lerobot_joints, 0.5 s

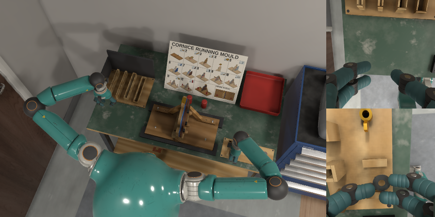R joints 62 110 -58 129 92 -64 -139, 349 -392 31, 1 0 -100, -100 -1 -1, 10, tips 0 -16 129, 12 18 131, -12 5 129. L joints 118 98 -83 125 -72 87 -37, 396 303 177, 0 0 -100, 1 -100 0, 28, tips 0 23 146, 12 -22 147, -12 -22 147. Torso joints 413. Base. Camera -265 -246 1718, 41 15 -90, 28 -96 -3
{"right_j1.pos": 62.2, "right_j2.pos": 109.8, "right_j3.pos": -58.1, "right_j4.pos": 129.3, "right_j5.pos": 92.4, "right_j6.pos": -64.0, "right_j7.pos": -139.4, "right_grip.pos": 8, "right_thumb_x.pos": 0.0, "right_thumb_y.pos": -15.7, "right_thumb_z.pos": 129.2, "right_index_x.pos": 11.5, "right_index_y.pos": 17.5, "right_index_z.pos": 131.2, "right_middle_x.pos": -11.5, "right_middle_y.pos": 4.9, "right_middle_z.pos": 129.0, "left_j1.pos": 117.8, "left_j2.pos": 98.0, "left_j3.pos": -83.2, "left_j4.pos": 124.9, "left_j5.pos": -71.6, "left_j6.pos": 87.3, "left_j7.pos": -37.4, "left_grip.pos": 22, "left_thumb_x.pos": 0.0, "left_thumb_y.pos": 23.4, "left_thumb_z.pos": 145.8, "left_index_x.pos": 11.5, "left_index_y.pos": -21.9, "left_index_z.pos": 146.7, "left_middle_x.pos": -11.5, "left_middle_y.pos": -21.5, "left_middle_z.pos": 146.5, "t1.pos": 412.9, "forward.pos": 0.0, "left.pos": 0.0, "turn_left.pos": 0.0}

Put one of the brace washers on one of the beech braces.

{"right_j1.pos": 76.3, "right_j2.pos": 98.8, "right_j3.pos": -59.4, "right_j4.pos": 124.8, "right_j5.pos": 94.2, "right_j6.pos": -77.9, "right_j7.pos": -133.2, "right_grip.pos": 0, "right_thumb_x.pos": 0.0, "right_thumb_y.pos": -13.0, "right_thumb_z.pos": 127.8, "right_index_x.pos": 11.5, "right_index_y.pos": 12.2, "right_index_z.pos": 128.6, "right_middle_x.pos": -11.5, "right_middle_y.pos": 4.8, "right_middle_z.pos": 129.1, "left_j1.pos": 117.6, "left_j2.pos": 98.0, "left_j3.pos": -83.3, "left_j4.pos": 124.8, "left_j5.pos": -71.8, "left_j6.pos": 87.1, "left_j7.pos": -37.4, "left_grip.pos": 22, "left_thumb_x.pos": 0.0, "left_thumb_y.pos": 23.3, "left_thumb_z.pos": 145.9, "left_index_x.pos": 11.5, "left_index_y.pos": -21.6, "left_index_z.pos": 146.6, "left_middle_x.pos": -11.5, "left_middle_y.pos": -21.2, "left_middle_z.pos": 146.5, "t1.pos": 413.7, "forward.pos": 0.0, "left.pos": 0.0, "turn_left.pos": 0.0}
